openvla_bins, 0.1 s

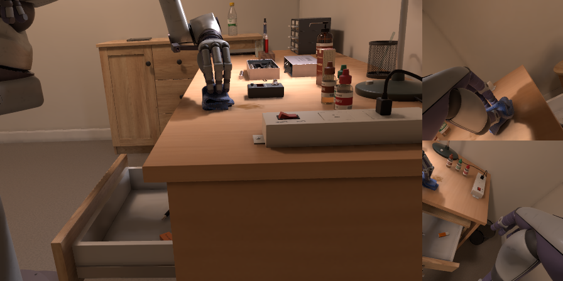R -338 -185 540, 5 94 32, 93 7 -36, 106, tips 16 -12 136, 28 115 137, 6 116 138, -18 116 134. L 4 -114 818, 11 97 -23, -9 24 97, 2, tips 18 -48 134, 24 -67 139, 5 -66 139, -12 -58 134. Camera 942, -5 -95 -32

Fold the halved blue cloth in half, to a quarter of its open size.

128 128 128 128 128 128 255 128 128 128 128 128 128 128 128 128 128 128 128 128 130 131 132 128 128 0 128 128 128 128 128 128 128 128 128 128 128 128
